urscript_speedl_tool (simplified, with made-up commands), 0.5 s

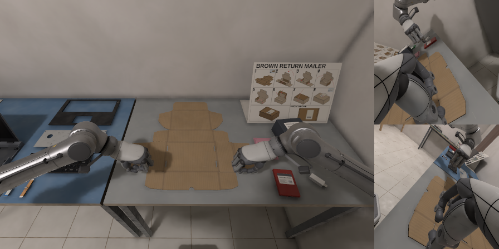R 196 573 298, -17 98 0, -98 -17 0, 8, tips 15 22 122, 22 46 105, 6 47 80, -11 43 71. L -157 573 300, 18 98 0, -98 18 0, 4, tips 15 -21 122, 20 -34 84, 6 -47 80, -11 -43 71. Base. Head 0 47. Camera 659, 0 73 68, 100 0 0

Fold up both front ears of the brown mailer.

right: speedl(in_tool([-0.005, -0.002, 0.107, 0.00, 0.00, 0.00]), a=5)
right: rq_move(248)
right: set_thumb([0.000, 0.000, 0.000])
right: set_index([0.000, -0.017, -0.027])
right: set_middle([0.000, 0.000, 0.000])
right: set_ring([0.000, 0.000, 0.000])
left: speedl(in_tool([-0.005, 0.006, 0.108, 0.00, 0.00, 0.00]), a=5)
left: rq_move(242)
left: set_thumb([0.000, 0.000, 0.000])
left: set_index([0.001, -0.007, -0.010])
left: set_middle([0.000, 0.000, 0.000])
left: set_ring([0.000, 0.000, 0.000])
set_base([0.000, 0.000, 0.000])
set_head([0.00, 0.00])
